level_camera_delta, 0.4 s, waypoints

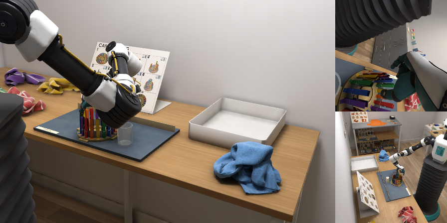R -258 462 1187, -31 90 31, -78 -6 -62, 40, tips 15 10 125, 15 85 126, 7 44 73, -10 41 65, -21 39 60. Base. Camera 586, 1 36 93, 100 -3 0

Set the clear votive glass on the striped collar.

R624504465474512474505t500496500i500503500m500500501r500499501l500500500 B500500500
